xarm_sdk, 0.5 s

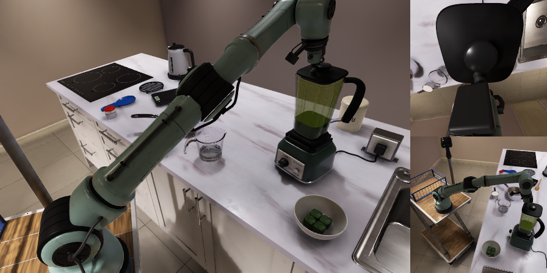R 986 151 395, 22 7 -97, 49 -87 5, 0. Camera 472 -465 711, 20 79 -58, 96 -29 -7
arm.set_servo_cartesian([986.0, 150.8, 394.7, 176.9, -13.0, 30.4])
arm.set_gripper_position(0)

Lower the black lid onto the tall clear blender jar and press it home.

arm.set_servo_cartesian([987.2, 151.2, 393.2, 176.9, -13.1, 30.4])
arm.set_gripper_position(850)
